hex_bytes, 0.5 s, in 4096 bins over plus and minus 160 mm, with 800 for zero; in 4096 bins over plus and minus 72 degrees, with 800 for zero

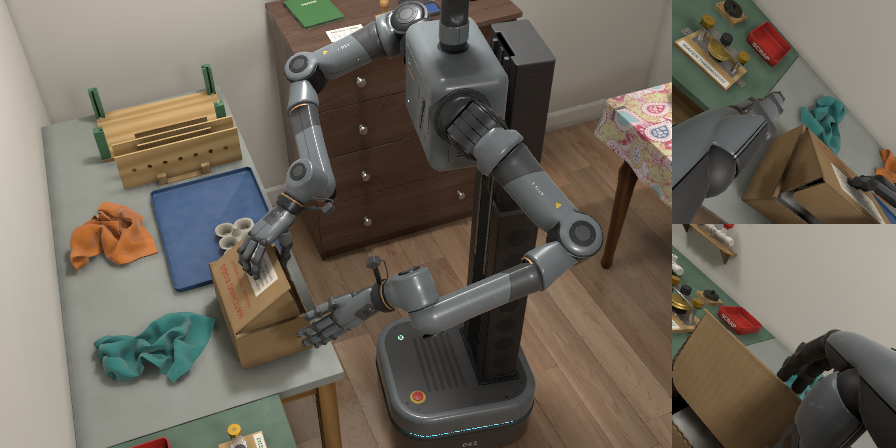R -233 1283 1243, -16 95 -28, -73 -31 -62, 66, tips 17 5 123, 27 88 125, 6 87 124, -16 87 121. L -96 1219 1096, -56 30 77, 58 -52 62, 28, tips 58 -103 74, 33 -143 97, 6 -153 102, -22 -144 98. Base. Camera 1456, -4 68 73, 100 6 0

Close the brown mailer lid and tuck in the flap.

80C79889178F7D47EC78980282180C7FE7E97FD8008008008008008008017F77B1800800800B56800800800800800800800800800800800800800800800
